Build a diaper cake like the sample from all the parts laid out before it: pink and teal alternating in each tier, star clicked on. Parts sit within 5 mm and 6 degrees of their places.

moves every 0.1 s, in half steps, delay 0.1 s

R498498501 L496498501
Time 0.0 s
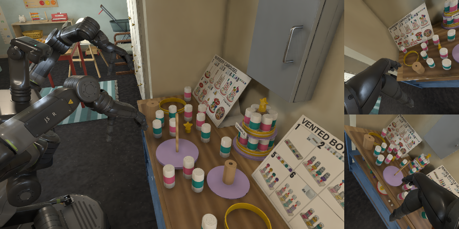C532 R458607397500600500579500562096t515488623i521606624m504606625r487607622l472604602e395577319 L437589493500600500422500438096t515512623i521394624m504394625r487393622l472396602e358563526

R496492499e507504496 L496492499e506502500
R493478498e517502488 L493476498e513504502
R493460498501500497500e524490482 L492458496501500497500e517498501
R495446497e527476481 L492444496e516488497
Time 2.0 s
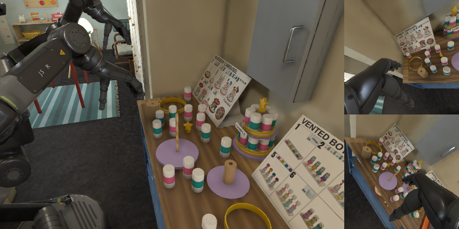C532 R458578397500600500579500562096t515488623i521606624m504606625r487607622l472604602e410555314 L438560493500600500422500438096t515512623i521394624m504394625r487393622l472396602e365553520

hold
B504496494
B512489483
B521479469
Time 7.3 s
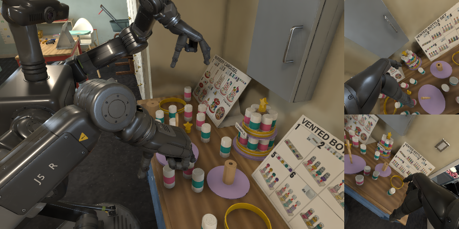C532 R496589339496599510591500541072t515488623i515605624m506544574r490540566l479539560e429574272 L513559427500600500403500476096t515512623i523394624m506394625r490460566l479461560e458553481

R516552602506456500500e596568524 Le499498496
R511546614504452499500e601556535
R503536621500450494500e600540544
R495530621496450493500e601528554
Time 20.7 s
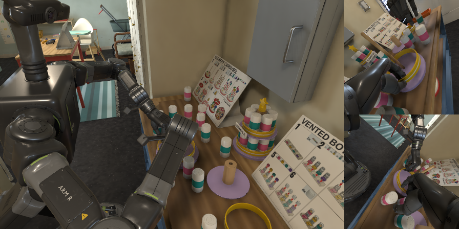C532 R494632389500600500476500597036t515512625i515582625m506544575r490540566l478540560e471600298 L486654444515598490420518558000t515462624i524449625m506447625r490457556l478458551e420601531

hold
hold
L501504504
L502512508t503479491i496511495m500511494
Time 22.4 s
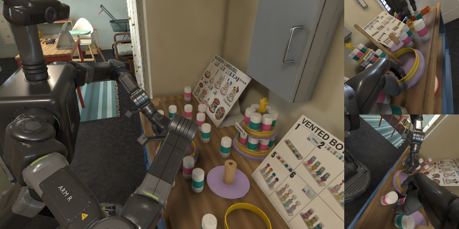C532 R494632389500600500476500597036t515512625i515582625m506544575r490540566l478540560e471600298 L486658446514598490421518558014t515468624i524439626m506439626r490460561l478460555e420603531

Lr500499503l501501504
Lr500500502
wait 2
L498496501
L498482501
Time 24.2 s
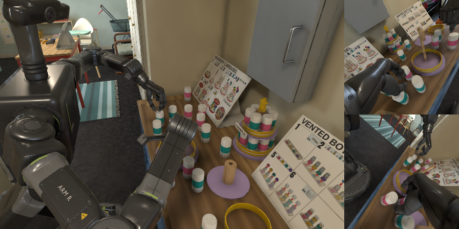C532 R494632389500600500476500597036t515512625i515582625m506544575r490540566l478540560e471599298 L478631477507596474403513520014t515468624i524439626m506438626r490460566l479461559e388586542

L474506609483466514500
L474506603483468512500
L476506596485472511500
L481504573488478508500
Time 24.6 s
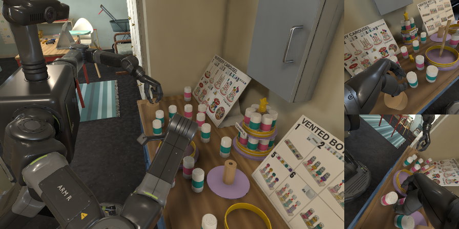C532 R493632389500600500476500597036t515512625i515582625m506544575r490540566l478540560e471599298 L472632500506592462400504494014t515468624i524439626m506438626r490460566l479461559e369582541

L489502550492484507500
L495500523
L499498509
hold
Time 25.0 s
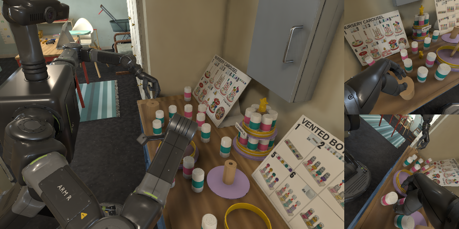C532 R493632389500600500476500597036t515512625i515582625m506544575r490540566l478540560e471599298 L470632509507590458401500485014t515468624i524439626m506438626r490460566l479461559e366581540

hold
L499498498
hold
hold
L501500496
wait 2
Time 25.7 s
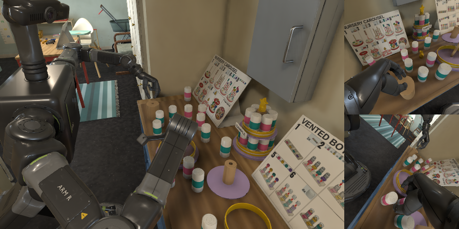C532 R493632389500600500476500597036t515512625i515582625m506544575r490540566l478540560e471599298 L470632509507591458401500485014t515468624i524439626m506438626r490460566l479461559e366581540

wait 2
Lt500505501i500493501m500503497
Lt500518503i499479503m499514485
Lt500531502i495466501m499518468
Lt501536498i495465497m500512459
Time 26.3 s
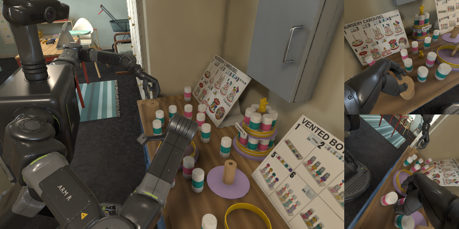C532 R493632389500600500476500597036t515512625i515582625m506544575r490540566l478540560e471599298 L470633509506591458401500485027t515478627i524425628m506448616r490460566l479461559e366581540

Lt500528496i492476495m501504470
Lt500516496m501501484
Lm500501494
Lm500500495
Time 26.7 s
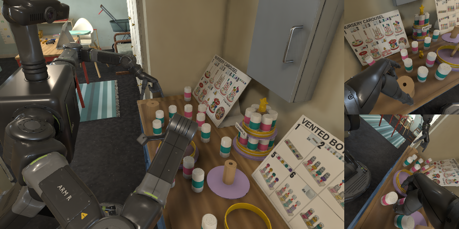C532 R493632389500600500476500597036t515512625i515582625m506544575r490540566l478540560e471599298 L470633509506591458401500485070t515511623i515395624m506457578r490460566l479461559e366581540

hold
hold
hold
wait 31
L500510500t500490502i500510502
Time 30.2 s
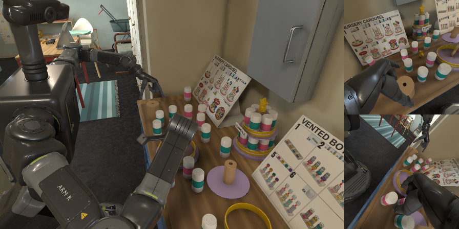C532 R493632389500600500476500597036t515512625i515582625m506544575r490540566l478540560e471599298 L470633509506591458401500485071t515512623i515395624m506457574r490460566l479461559e366581540

L500526500t500490503i500511503
L500542500t500494501i500506501
L499550498500498500500t500496500i500504500
L499546498t500499499
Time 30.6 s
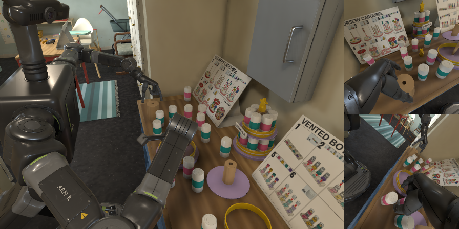C532 R493632389500600500476500597036t515512625i515582625m506544575r490540566l478540560e471599298 L470640509507591458401500485057t515503625i515404626m506457574r490460566l479461559e367582540

L499536498t500497500i500504500
L500520500t500496500i500504500
Li500504500
Lt500496500i500504500
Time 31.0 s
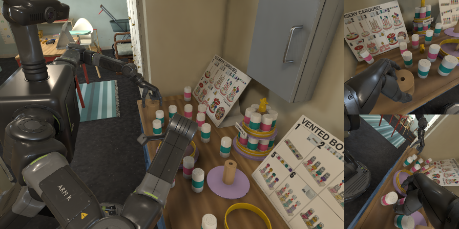C532 R493632389500600500476500597036t515512625i515582625m506544575r490540566l478540560e471599298 L470645509507591458401500484050t515498625i515410626m506457574r490460566l479461559e368583541

Lt500497500i500504500
Lt500497500i500504500
Lt500497500i500504500
Lt500497500i500504500
L499494498t500497500i500499500
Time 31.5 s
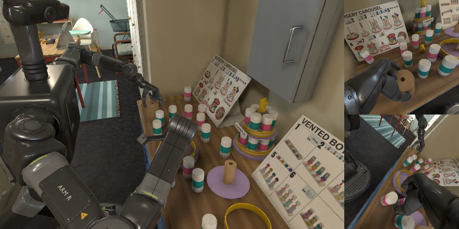C532 R493632389500600500476500597036t515512625i515582625m506544575r490540566l478540560e471599298 L470645509507591458401500484045t515495625i515414626m506457574r490460566l479461559e368583541

L499482498t500496500i500504500
L499462498t501488500i501513499m500500497r500500497l500499498
L501432497t501482499i502521498l501500497
L503410491t501480499i502520498m500500497r500500497l501500497
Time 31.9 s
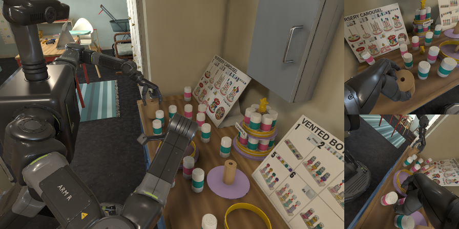C532 R493632389500600500476500597036t515512625i515582625m506544575r490540566l478540560e471599298 L470639509507591458401500484042t515494625i515417625m506457572r490460564l479461558e367582540

L510398474t501478498i502521498m500500497r500500497l501500498
L519402454m500500497r500500497l500500498
L529412432500498500500m500500497r500500497l500500498
L535420418i501521497m500500497r500500497l500500498
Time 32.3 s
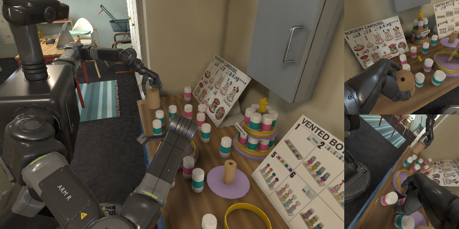C532 R493632389500600500476500597036t515512625i515582625m506544575r490540566l478540560e471599298 L473620501507591458401500483041t515493625i516417626m506456569r490460561l479461555e371582541

L538424410500496500500e585496509
L539426412m500500497r500499497l500499498e594488504
L538424410500498500500e604478496
L538426410500498500500m500500497
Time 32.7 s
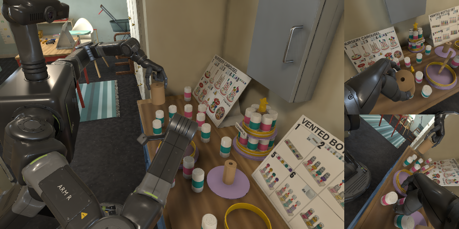C532 R494632389500600500476500597036t515512625i515582625m506544575r490540566l478540560e471600298 L481606484508591458402500481041t515493625i515417625m506456565r490459557l479460552e389580542

L538424410500496500500m500499498r499499499l500499499
L538426410
L536432409500498500500
L537442406500498500500r500498499l500499499
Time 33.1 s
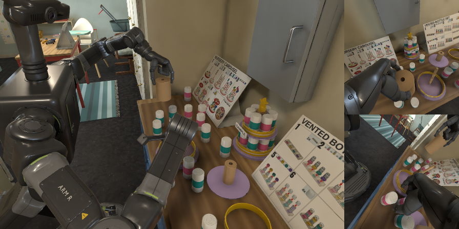C532 R494632389500600500476500597036t515512625i515582625m506544575r490540566l478540560e471600298 L490592467509591459402500479041t515493625i515417625m506456563r490458557l478459552e411574538

L534460401500496500500e597458450
L534478397
L532498395499496498500
L531512400
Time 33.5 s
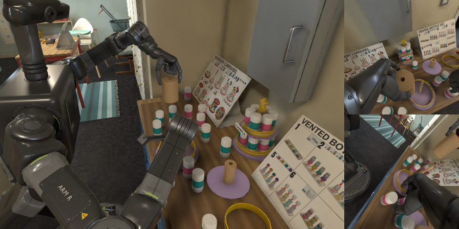C532 R494632389500600500476500597036t515512625i515582625m506544575r490540566l478540560e471599298 L497587447509591459403500477041t515493625i515417625m506456563r490457556l478458551e430567527

L524514417
L517508440500498500500
L507504464
L504502480e513488483
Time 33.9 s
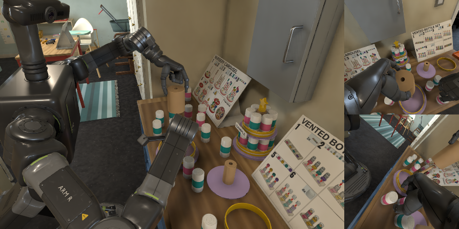C532 R494632389500600500476500597036t515512625i515582625m506544575r490540566l478540560e471599298 L501589435510591459403499476041t515493625i515417625m506456563r490457556l478458551e439566519

Le503492495
L499498498499500498500
hold
L496498501
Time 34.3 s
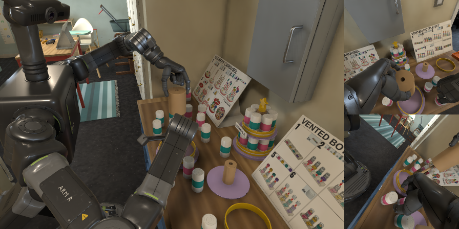C532 R494632389500600500476500597036t515512625i515582625m506544575r490540566l478540560e471599298 L502589433510591459403500476041t515493625i515417625m506456563r490457556l478458551e441565517

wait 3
L497498505
L496496506
hold
hold
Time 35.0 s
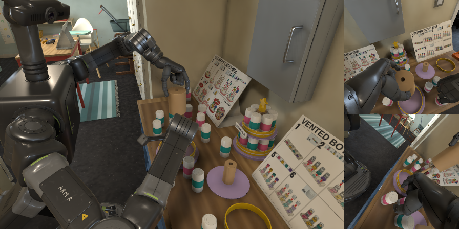C532 R494632389500600500476500597036t515512625i515582625m506544575r490540566l478540560e471600298 L502589433510591459403500476041t515493625i515417625m506456563r490457556l478458551e441565518

hold
L496506499
L496514499t502477498i502523497
L496520499t502476498i502524497
L496518501
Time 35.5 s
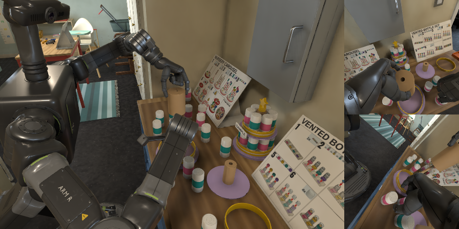C532 R494632389500600500476500597036t515512625i515582625m506544575r490540566l478540560e471600298 L502591433510591459403500476041t515493625i515417625m506456563r490457556l478458551e441566518

L496516501t501476497
L498514501
L498510501
hold
